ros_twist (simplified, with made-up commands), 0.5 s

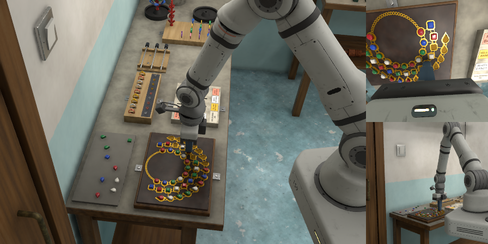R 414 -263 46, 0 0 -100, -26 -96 0, 0. Base. Camera 597 565 995, -14 -70 -70, -99 16 3

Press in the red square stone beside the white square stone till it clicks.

twist: {linear: {x: 0.000, y: 0.000, z: -0.004}, angular: {x: 0.00, y: 0.00, z: 0.00}}
gripper: {position: 0.000}
cmd_vel: {linear: {x: 0.000, y: 0.000}, angular: {z: 0.000}}
